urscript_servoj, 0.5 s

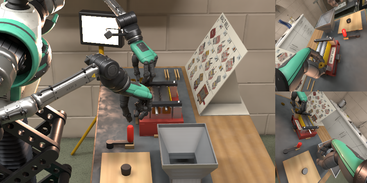R joints -25 82 42 132 88 -63 3, 414 -269 203, 0 0 -100, 82 57 0, 18, tips 15 31 124, 23 63 125, 6 64 125, -10 40 66, -21 39 60. L joints 110 55 -107 123 77 -44 24, 452 68 146, -1 -1 -100, -65 76 0, 15, tips 17 -31 124, 23 -60 124, 5 -63 125, -9 -41 58, -21 -40 52. Torso joints 216. Base. Camera 385 -1299 858, 3 87 -49, 100 -4 0
servoj([-0.4383, 1.4325, 0.7285, 2.3046, 1.5418, -1.0979, 0.0516]) # right
rq_move(208) # right
set_thumb([0.015, 0.031, 0.124]) # right
set_index([0.023, 0.063, 0.125]) # right
set_middle([0.006, 0.064, 0.125]) # right
set_ring([-0.010, 0.040, 0.066]) # right
set_little([-0.021, 0.039, 0.060]) # right
servoj([1.9181, 0.9628, -1.8714, 2.1437, 1.3468, -0.7738, 0.4202]) # left
rq_move(214) # left
set_thumb([0.017, -0.031, 0.124]) # left
set_index([0.023, -0.060, 0.124]) # left
set_middle([0.005, -0.063, 0.125]) # left
set_ring([-0.009, -0.041, 0.058]) # left
set_little([-0.021, -0.040, 0.052]) # left
set_torso([0.216])
set_base([0.000, 0.000, 0.0000])

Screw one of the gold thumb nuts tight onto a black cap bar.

servoj([-0.4354, 1.4358, 0.7304, 2.3004, 1.5474, -1.0993, 0.0495]) # right
rq_move(206) # right
set_little([-0.022, 0.039, 0.060]) # right
servoj([1.6763, 0.8358, -1.5890, 1.7725, 2.0517, -1.0876, -0.9616]) # left
rq_move(253) # left
set_thumb([0.014, -0.051, 0.117]) # left
set_index([0.022, -0.054, 0.122]) # left
set_middle([0.006, -0.054, 0.121]) # left
set_ring([-0.010, -0.042, 0.056]) # left
set_little([-0.021, -0.041, 0.052]) # left
set_torso([0.214])
set_base([0.000, 0.000, -0.0001])
